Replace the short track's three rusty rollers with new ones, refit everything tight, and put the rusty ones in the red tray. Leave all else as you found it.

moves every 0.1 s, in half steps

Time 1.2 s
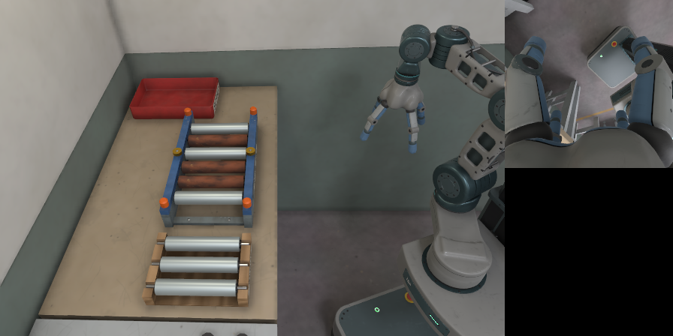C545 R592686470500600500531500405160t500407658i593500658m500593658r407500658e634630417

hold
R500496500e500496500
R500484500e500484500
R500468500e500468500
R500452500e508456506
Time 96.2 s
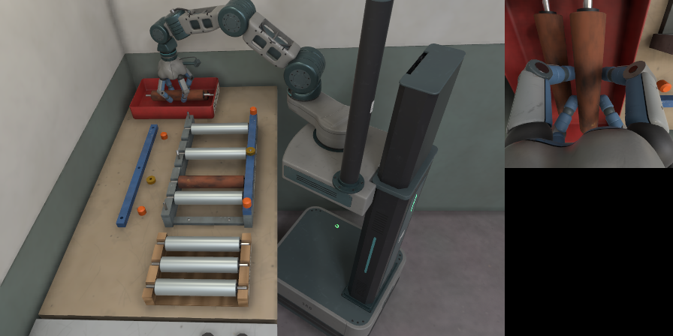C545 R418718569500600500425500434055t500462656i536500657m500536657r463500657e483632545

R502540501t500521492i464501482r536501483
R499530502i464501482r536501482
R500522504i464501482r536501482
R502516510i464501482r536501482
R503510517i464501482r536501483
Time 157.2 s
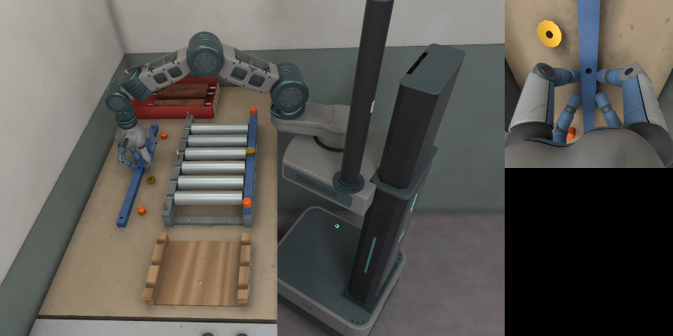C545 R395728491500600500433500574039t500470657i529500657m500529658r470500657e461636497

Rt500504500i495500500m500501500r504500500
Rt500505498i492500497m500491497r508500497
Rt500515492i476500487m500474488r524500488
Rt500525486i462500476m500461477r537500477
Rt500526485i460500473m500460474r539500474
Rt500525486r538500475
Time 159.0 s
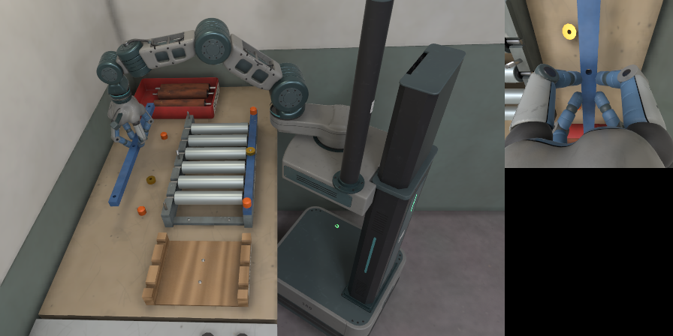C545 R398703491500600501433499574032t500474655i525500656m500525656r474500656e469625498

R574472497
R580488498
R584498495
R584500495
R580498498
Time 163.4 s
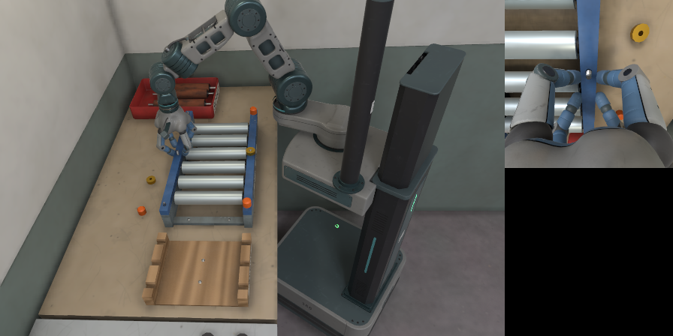C545 R430713489500600500433500574037t500472656i528500657m500528657r472500656e491611502

hold
hold
Rt500501500
hold
hold
R500478500
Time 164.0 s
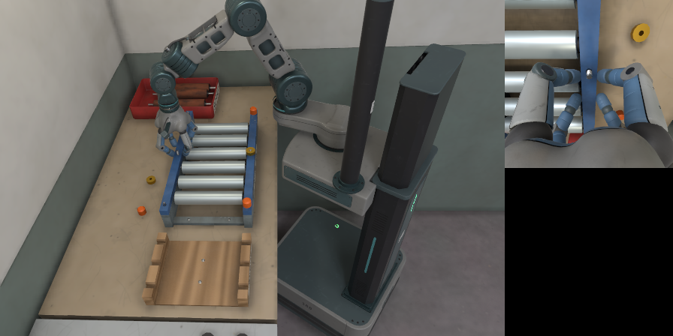C545 R430713489500600500433500574041t500470656i531500657m500531657r469500656e491611503

R500444500500498500500
R494424495500478500500i501500500m500501500
R485426490500446500500t500498500i503500500m500503500r499500500
R476446484500418500500t500497501r498500500
R474466481500406500500t500496502i503500501m500503501r497500501
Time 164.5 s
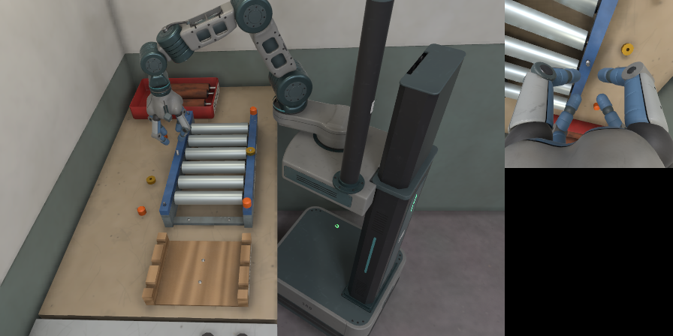C545 R427696487500600499408500539046t500468656i533500657m500533657r468500656e494609503

R472484480500402500500t500497501
R472492480500400500500
R474496481500400500500
R474498481502400501500
R474500481502400501500
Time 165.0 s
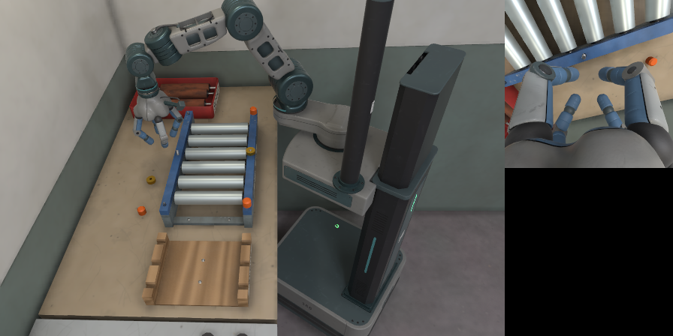C545 R420694482500600500413500451050t500466657i535500658m500535658r466500657e488612501

R472502480500400500500
R474502481500402500500
R474500481499402502500
R474500479499400502500
R474504481500400500500
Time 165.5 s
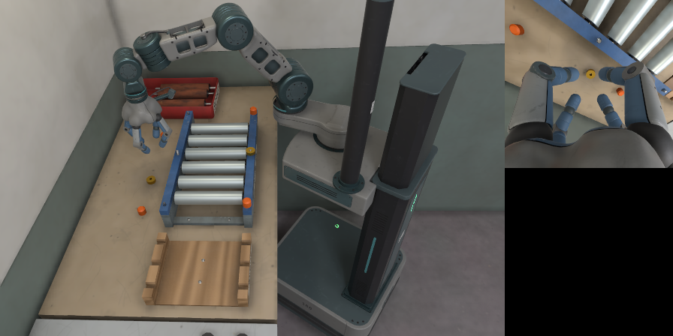C545 R413695477500600500485500401050t500466657i535500658m500535658r466500657e481617498

R474510481500400500500
R474514481500402500500
R475528482499408502500
R477548483499416502500
R484564488499440502500
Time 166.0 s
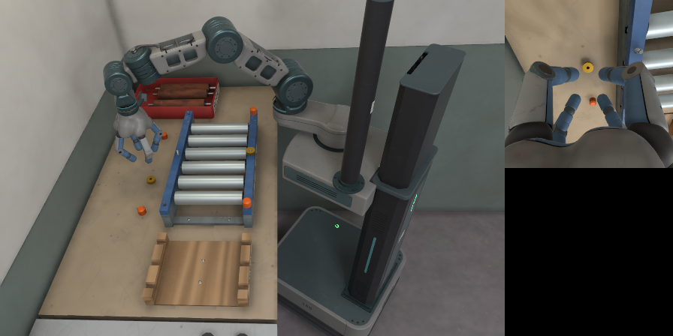C545 R406703472500600500562500422050t500466657i535500658m500535658r466500657e474625494

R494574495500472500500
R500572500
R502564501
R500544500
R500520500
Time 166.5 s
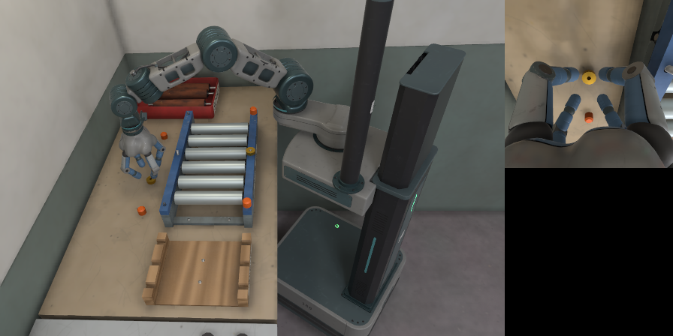C545 R406719472501600500567499426050t500466657i535500658m500535658r466500657e470630493

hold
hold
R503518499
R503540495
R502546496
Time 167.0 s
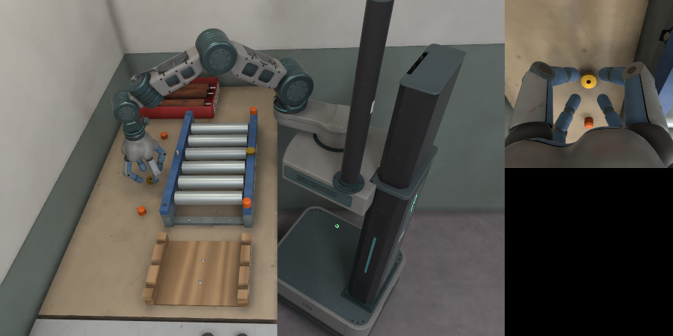C545 R406724471501600500567500426050t500466657i535500658m500535658r466500657e469632493

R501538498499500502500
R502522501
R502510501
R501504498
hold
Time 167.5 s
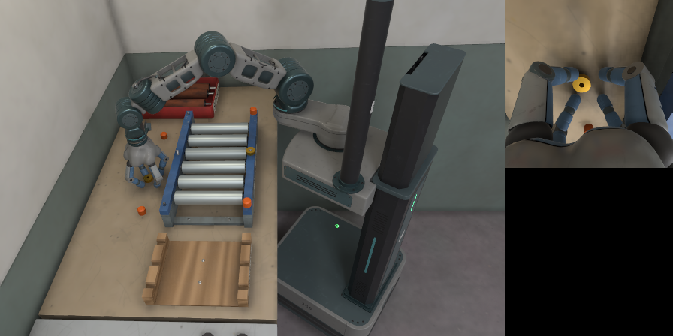C545 R406728471500600500567500426050t500465657i535500658m500535658r466500657e468633492

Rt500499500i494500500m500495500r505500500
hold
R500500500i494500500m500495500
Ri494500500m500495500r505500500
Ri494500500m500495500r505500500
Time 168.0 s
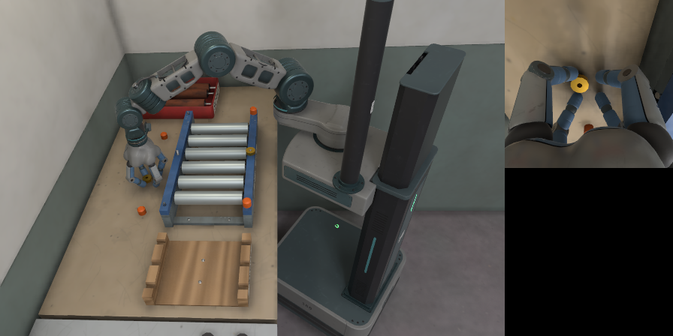C545 R406728471500600500567500426045t500464657i527500658m500528658r472500657e468634492

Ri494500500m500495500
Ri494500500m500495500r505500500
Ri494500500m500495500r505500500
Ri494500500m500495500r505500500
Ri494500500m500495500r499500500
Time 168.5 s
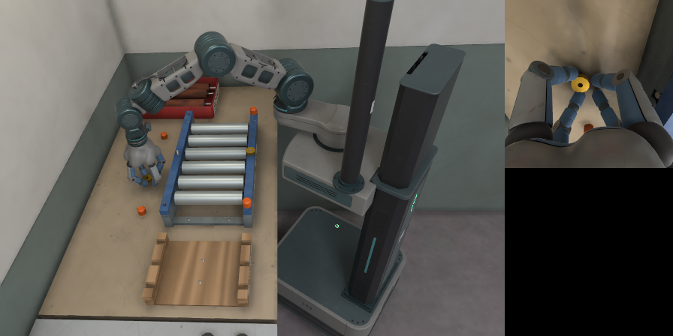C545 R406728471500600500567500426038t500464657i518500658m500521658r478500658e468634492

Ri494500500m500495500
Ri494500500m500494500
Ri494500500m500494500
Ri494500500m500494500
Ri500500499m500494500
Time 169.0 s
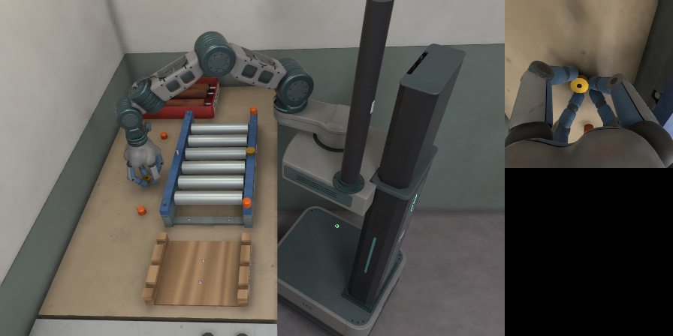C545 R406728471500600500567500426030t500464657i511500659m500513658r475500658e468634492

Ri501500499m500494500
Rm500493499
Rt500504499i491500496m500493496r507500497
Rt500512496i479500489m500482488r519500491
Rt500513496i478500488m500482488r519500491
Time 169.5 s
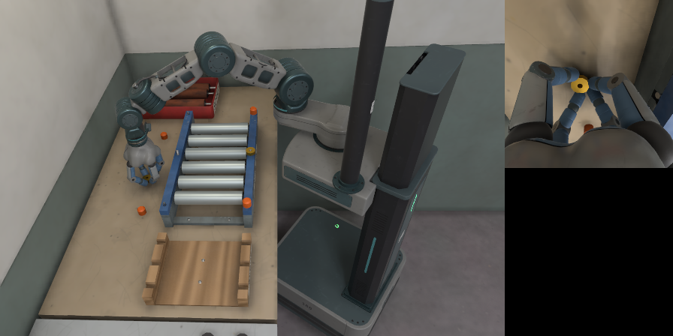C545 R406728471500600500567500426023t500466657i511500658m500508657r478500656e468634492

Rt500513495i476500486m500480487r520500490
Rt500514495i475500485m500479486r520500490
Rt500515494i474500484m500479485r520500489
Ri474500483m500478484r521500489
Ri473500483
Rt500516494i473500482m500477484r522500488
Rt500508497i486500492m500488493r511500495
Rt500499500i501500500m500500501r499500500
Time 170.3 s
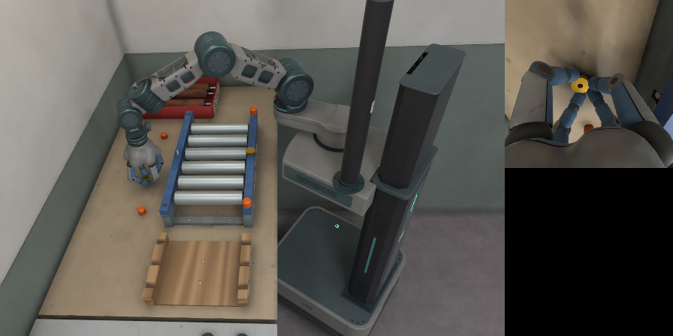C545 R406728471500600499567500426023t500466656i511500658m500508657r479500656e468634492

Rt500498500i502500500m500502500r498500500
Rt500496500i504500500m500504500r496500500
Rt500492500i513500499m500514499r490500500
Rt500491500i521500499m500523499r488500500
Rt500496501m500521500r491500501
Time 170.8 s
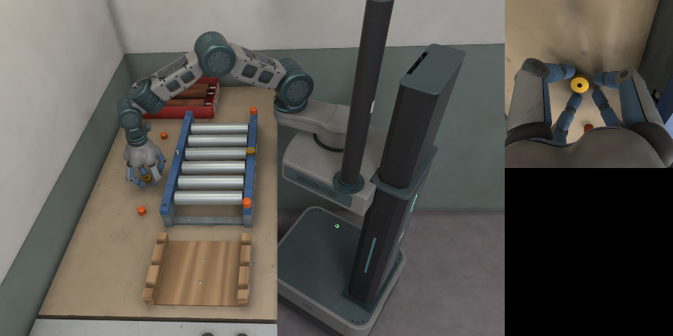C545 R406728471500600499567500426050t500456657i527500658m500525657r468500657e468634492

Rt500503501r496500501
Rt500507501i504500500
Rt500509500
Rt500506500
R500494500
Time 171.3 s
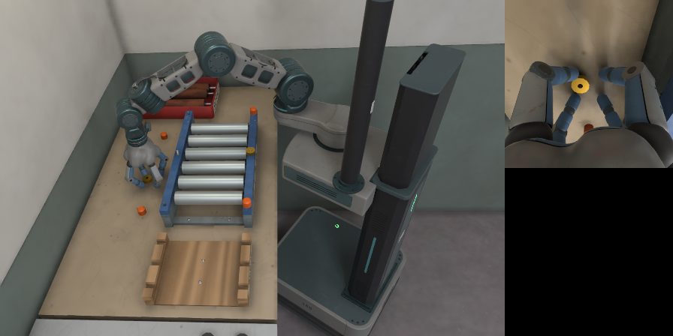C545 R406728471500600500567500426050t500465658i534500657m500534657r466500657e468634492

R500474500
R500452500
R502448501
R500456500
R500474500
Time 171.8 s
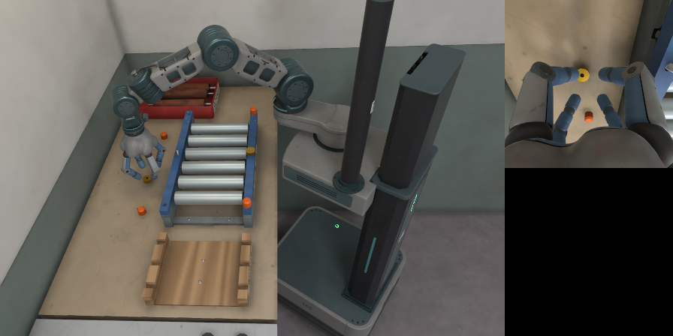C545 R406718471499600499567500426050t500466658i534500657m500534657r466500657e471629493

hold
hold
hold
hold
R487504505
R476508509
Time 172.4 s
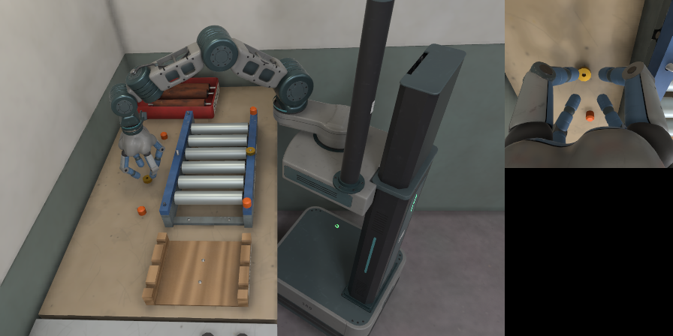C545 R404718472500600499567500426050t500466658i534500657m500534657r466500657e470630493

R481508507
hold
hold
hold
hold
